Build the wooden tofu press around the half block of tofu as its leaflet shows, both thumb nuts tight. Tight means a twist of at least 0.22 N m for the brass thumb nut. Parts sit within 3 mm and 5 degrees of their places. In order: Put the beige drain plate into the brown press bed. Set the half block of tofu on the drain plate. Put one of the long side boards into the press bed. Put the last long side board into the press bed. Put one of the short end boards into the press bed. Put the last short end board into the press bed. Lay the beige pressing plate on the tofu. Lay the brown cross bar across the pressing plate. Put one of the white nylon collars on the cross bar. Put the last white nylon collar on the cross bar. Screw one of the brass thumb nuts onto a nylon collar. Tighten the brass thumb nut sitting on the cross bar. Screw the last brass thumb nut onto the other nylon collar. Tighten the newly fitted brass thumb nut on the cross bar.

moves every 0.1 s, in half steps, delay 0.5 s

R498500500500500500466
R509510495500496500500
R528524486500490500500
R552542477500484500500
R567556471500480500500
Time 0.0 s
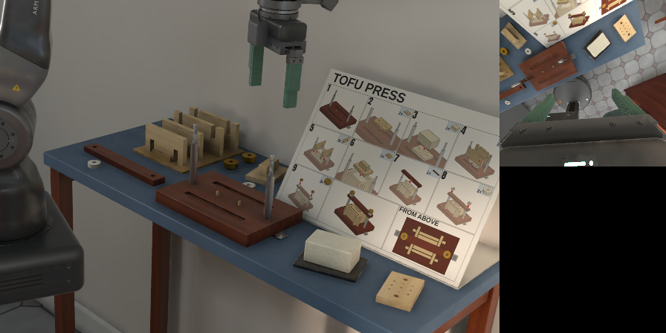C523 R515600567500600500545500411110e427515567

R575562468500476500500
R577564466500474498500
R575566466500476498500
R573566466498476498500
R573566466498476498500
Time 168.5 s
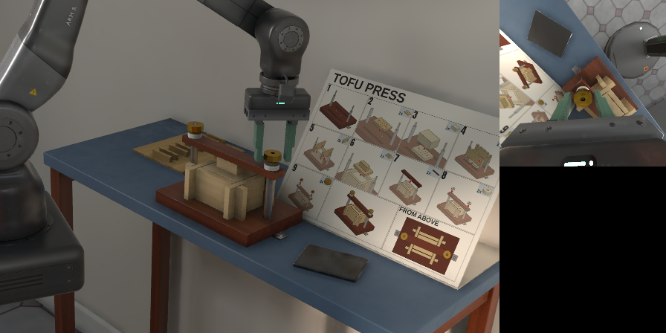C523 R519639590500600500404500472044e447523580

R496498499500396500500
R498498500500396500500
R498498500500394500500
R498498500500394500500
R498500500500396500500
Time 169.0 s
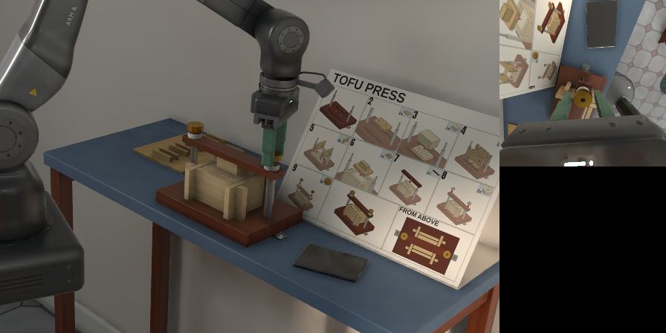C523 R519639590500600500473500404044e447523580

R498500500500396500500
R498498500500394500500
R498498500500394500500
R498498500500396500500
R498498500500396498500
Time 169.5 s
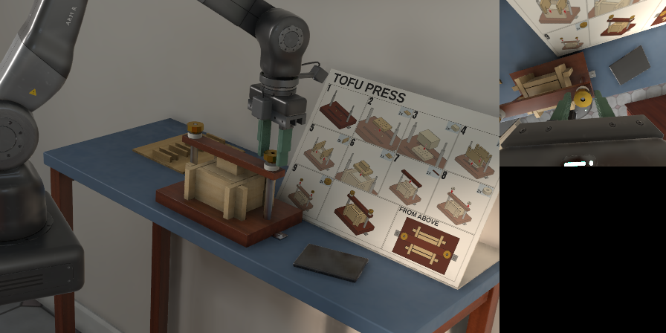C523 R519639590500600500567500426044e447523580

R498500500500396498500
R496500499500396500500
R498498500500394500500
R498498498500394500500
R498498498500396500500
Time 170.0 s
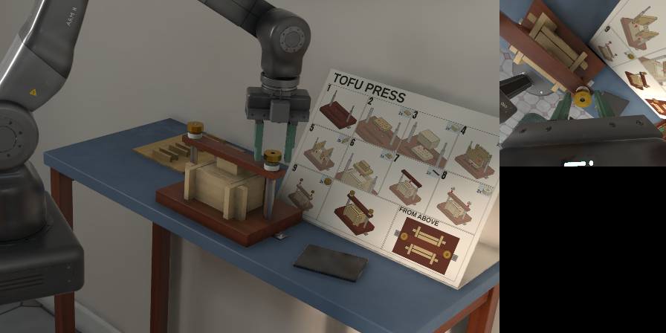C523 R519639590499600500598501517044e447523580

R498498500500404498500
R498498500500440498500
R496498499500480500500
R498500500
R498500500500500500460
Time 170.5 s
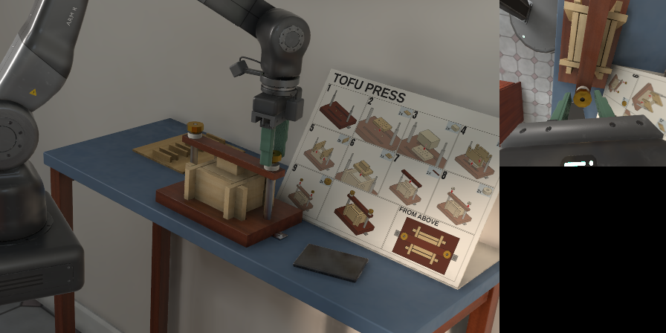C523 R519639590499600500538500593044e447523580

R498498500500500500460
R498498500500500500460
hold
R498498500500500500460
hold
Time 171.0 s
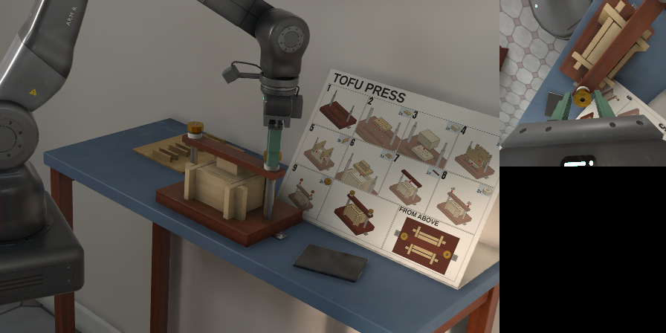C523 R519639590500600500502500600044e447523580

R498498500500508500500
R498498500500544500500
R498498500500584500500
R498498500500602500500
R498498500500606500500
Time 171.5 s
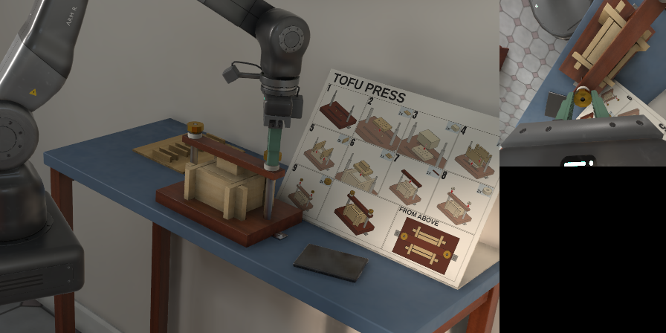C523 R519639590500600500502500600032e447523580

R498498500500606500500
R498498500500604500500
R498498500500604500500
R498498500500606500500
R498498500500606500500
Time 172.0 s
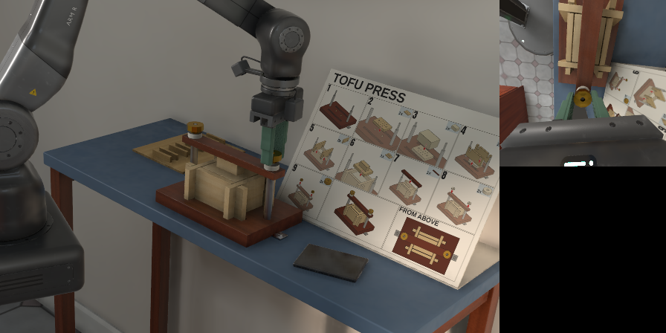C523 R519639590500600500561500579032e447523580

R498498500500604500500
R498498500500604500500
R498498500500606500500
R498498500500606500500
R498498500500604500500
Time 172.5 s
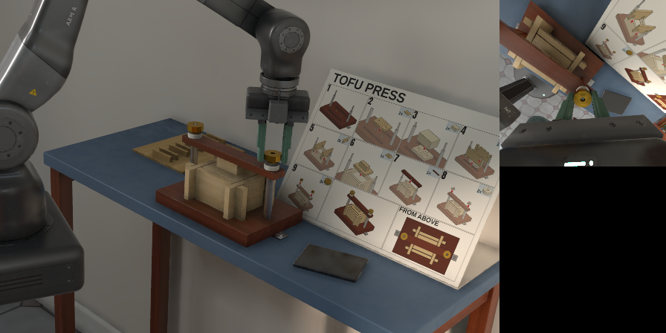C523 R519639590500600500600500490032e447523580

R498498500500604500500
R498498500500606500500
R498498500500606500500
R498498500500604500500
R498498500500604500500
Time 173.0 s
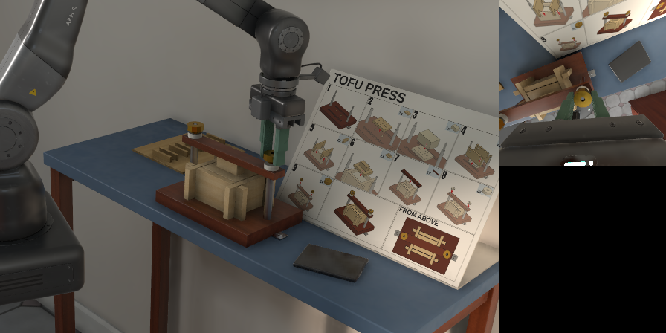C523 R519639590500600500545500411032e447523580

R498498500500606500500
R498498500500606500500
R498498500500604500500
R498498500500604500500
R498498500500606500500
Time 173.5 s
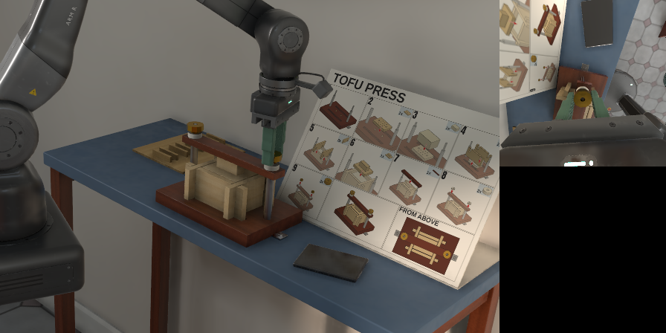C523 R519639590500600500448500414032e447523580

R498498500500606500500
R498498500500604500500
R498498500500604500500
R498498500500598500500
R498498500500560500500
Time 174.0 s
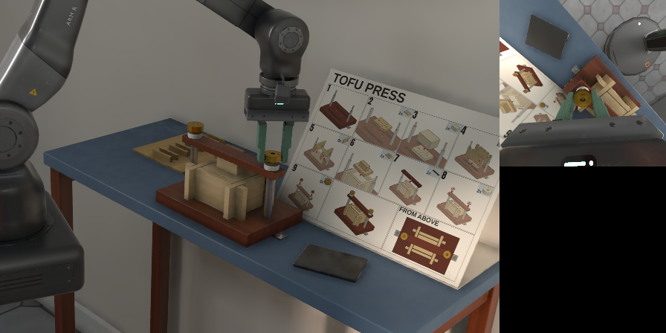C523 R519639590500600500400500498032e447523580

R498498500500520500500
hold
hold
R498498500500500500512
hold
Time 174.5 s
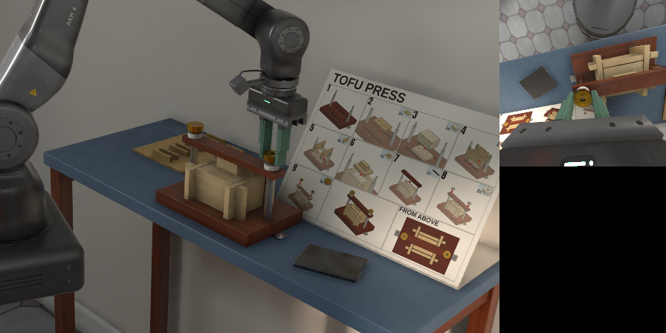C523 R519639590500600500439500580032e447523580

hold
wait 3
R498500500500494500500
R498500500500456500500
R498498500500416500500
R496498499500398500500
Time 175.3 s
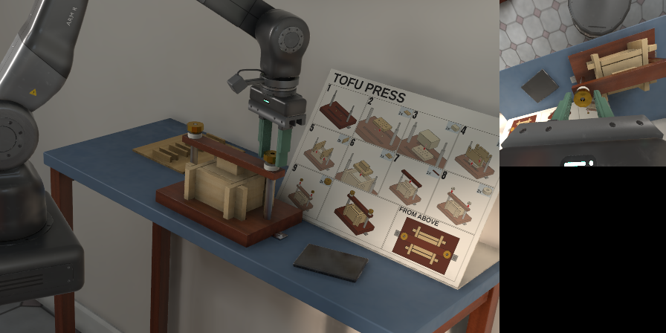C523 R519639590500600500442500582044e447523580

R496498499502394500500
R498498500502394500500
R498498498500396500500
R498500500500396500500
R498500500500396500500
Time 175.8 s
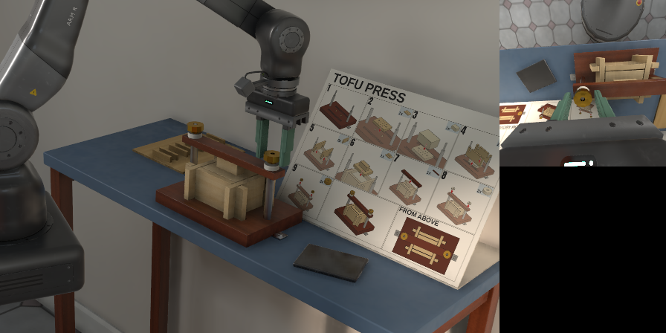C523 R519639590500600500419500558044e447523580

R498498500500396500500
R498498500500394500500
R498498500500394500500
R498498500500396500500
R498498500500396500500
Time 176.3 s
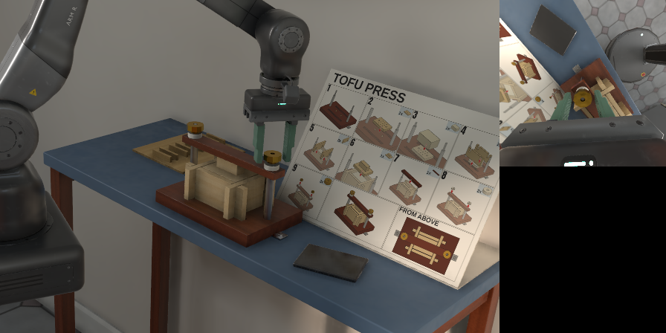C523 R519639590500600500407500462044e447523580

R498500500500394500500
R498500500500394500500
R496498499500396500500
R496498499500396500500
R498498500500396500500
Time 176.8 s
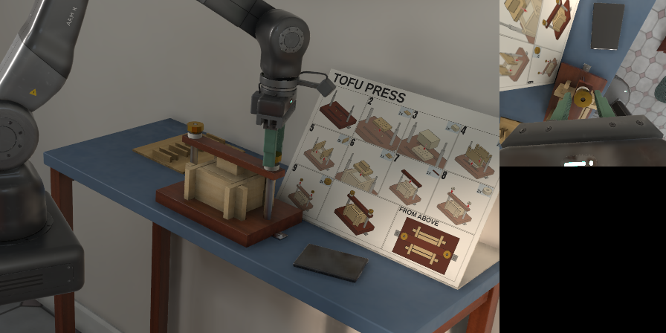C523 R519639590500600500483500402044e447523580

R498498498500396500500
R498500498500394500500
R498500500500394500500
R498498500500396500500
R498498500500396500500
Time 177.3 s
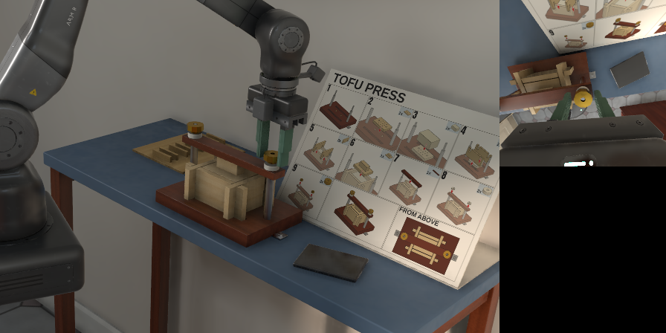C523 R519639590500600500574500433044e447523580

R498498500500394500500
R498498500500394500500
R498498500500396500500
R498498500502396500500
R498500500502402500500
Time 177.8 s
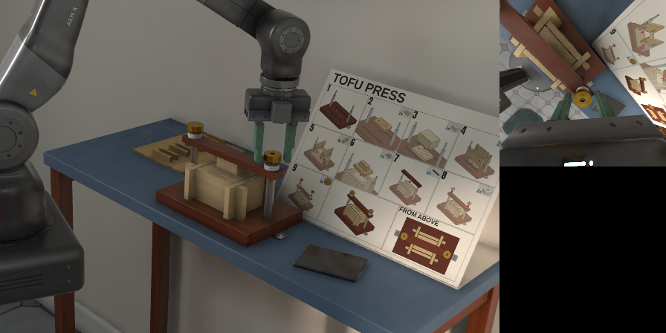C523 R519639590500600500596501527044e447523580

R498500498500440498500
R496498499500480498500
hold
R498498500500500500460
R500500500500500500460
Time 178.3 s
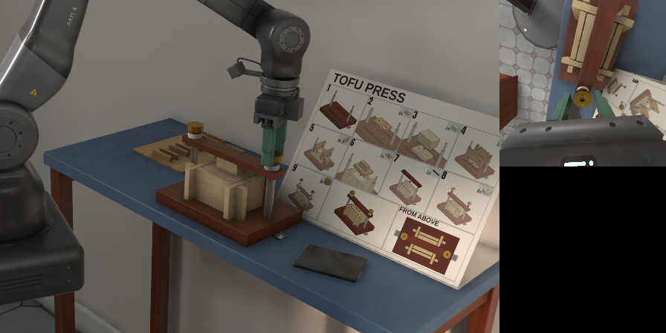C523 R519639590499600500528500596044e447523580

R498500500500500500460
R498498500
R498498500500502500468
hold
R498498500500508500500
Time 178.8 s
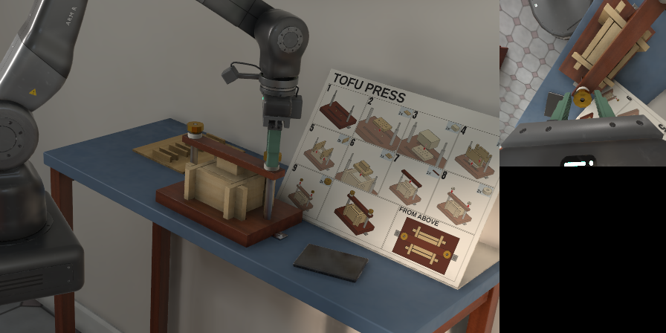C523 R519639590500600500501500600044e447523580

R498498500500544500500
R498498500500584500500
R498498500500602500500
R498498500500604500500
R498498500500604500500
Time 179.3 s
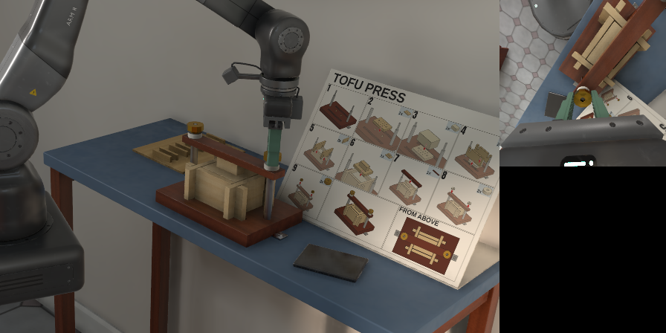C523 R519639590500600500502500600032e447523580

R498498500500606500500
R498498502500606500500
R498498502500604500500
R498498502500604500500
R498498500500606500500
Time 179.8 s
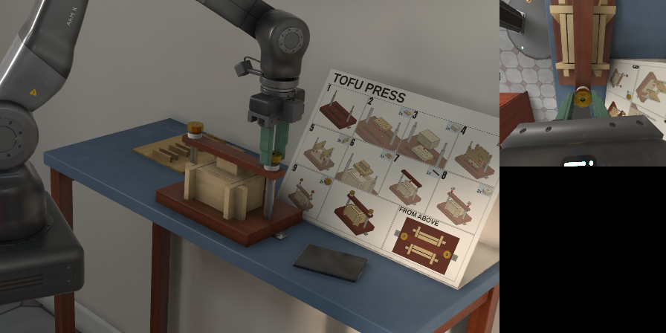C523 R519639590500600500569500573032e447523580

R498498500500606500500
R498498500500604500500
R498498500500604500500
R498498500500606500500
R498498500500606500500
